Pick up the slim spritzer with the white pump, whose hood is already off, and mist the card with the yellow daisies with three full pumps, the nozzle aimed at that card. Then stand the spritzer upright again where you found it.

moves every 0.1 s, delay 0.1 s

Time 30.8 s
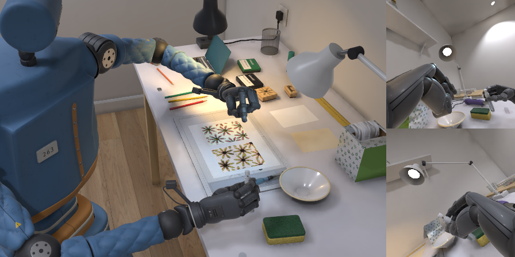C536 R532684444565505576570459442010t513532624i525560625m506557624r487556621e416678390 L536671501518542411448581528000t523456581i524453624m506456575r487460567e466667608

R497501473513493505500
R497502472513493504500
R497504472513492504500t503522492r500498499
R497505473511494504500
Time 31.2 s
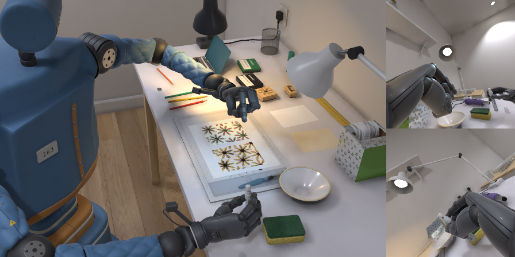C536 R531686432556494582579475444010t513533624i525560625m506557624r487556621e416672385 L536671501518542411448581528000t523456581i524453624m506456575r487460567e466667608

R497506475508496503500
R497509480505497502500
R498511485
R498506493
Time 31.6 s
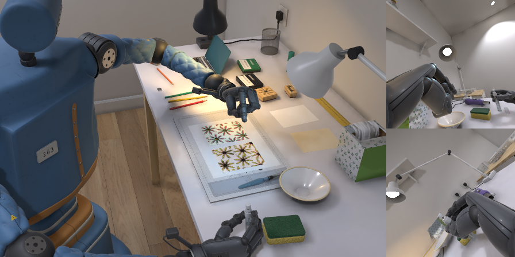C536 R530690422551487585583484447009t512533623i525560625m506557624r487557621e417671385 L536671501518543411448581528000t523456581i524453624m506456575r487460567e466667608

R498501498
hold
hold
hold
